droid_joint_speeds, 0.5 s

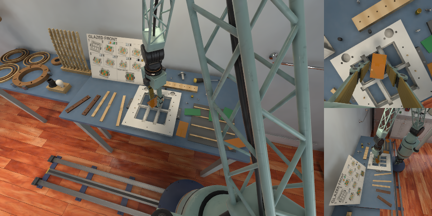R joints -37 40 119 0 21 74, 561 397 898, 0 0 -100, -61 -80 0, 69. Torso joints 164. Base. Camera 49 227 1581, 55 13 -82, 24 -97 0

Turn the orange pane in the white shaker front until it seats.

[0.00, 0.00, 0.00, 0.00, 0.00, 0.00, 0.72, 0.000, 0.000, 0.000, 0.000]
